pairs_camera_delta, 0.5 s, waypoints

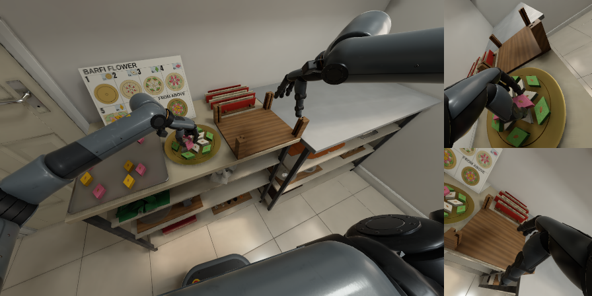R 222 -150 495, 0 67 74, -25 -72 65, 96, tips 17 -13 122, 29 106 123, 6 107 125, -18 107 121. L -136 -27 618, -1 67 74, -80 44 -41, 16, tips 16 -22 124, 25 -65 125, 6 -44 66, -13 -41 59. Camera 498, 0 -67 -74

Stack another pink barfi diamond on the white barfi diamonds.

R: position x=+0 y=+0 z=+0 rotation rx=+0.0 ry=+0.1 rz=+0.1 | L: position x=+0 y=+8 z=+10 grip=-15 thumb thumb_x=+1 thumb_y=-8 thumb_z=-1 index index_x=-1 index_y=+7 index_z=-2 middle middle_x=+0 middle_y=+0 middle_z=+0 ring ring_x=+0 ring_y=+0 ring_z=+0
